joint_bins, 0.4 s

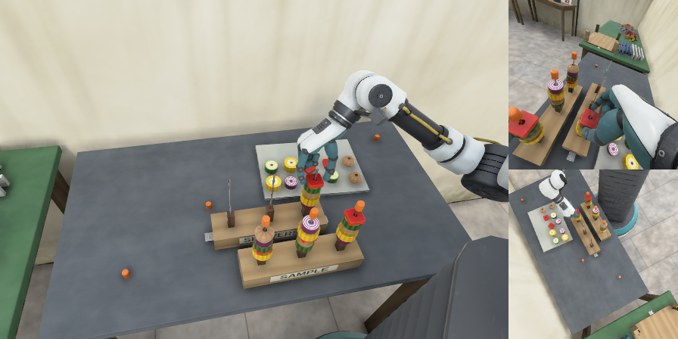R joints 10 32 111 68 -89 -13, 419 -235 202, -23 28 -93, 77 64 1, 26, tips 15 18 125, 15 74 126, 7 44 67, -10 42 60, -22 40 55. Torso joints 450. Base. Camera 327 265 791, 29 -58 -76, -87 -48 4

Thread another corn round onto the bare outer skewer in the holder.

129 129 127 129 128 128 112 128 125 128 128 132 128 128 128 132 128 127 131 128 127 131 128 128 128 128
